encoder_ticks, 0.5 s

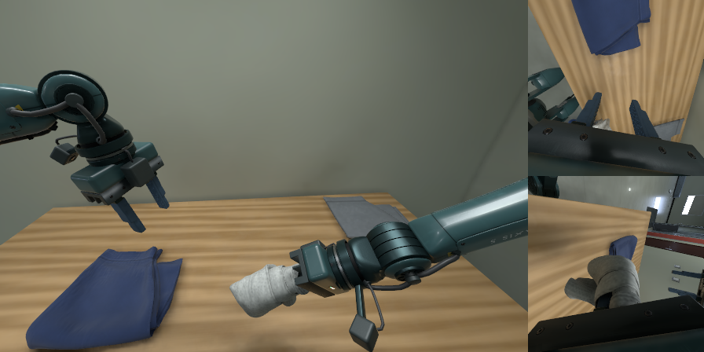R joints -49 136 34 138 -101 -3 -98, 336 -34 1017, 16 82 -55, -27 57 77, 3. L joints 117 50 -95 107 -69 89 124, 434 180 1116, 10 -15 -98, 90 -41 15, 50. Torso joints 393. Base. Head -5 28. Camera 120 -7 1350, 88 -7 -46, -8 -100 0
1495,3591,2436,3616,894,2012,938,3,3375,2612,966,3265,1262,3064,3455,50,393,0,0,2048,1996,2362

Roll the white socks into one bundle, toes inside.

1445,3564,2494,3639,916,2053,932,1,3376,2612,966,3265,1262,3064,3455,50,393,0,0,2048,1996,2363
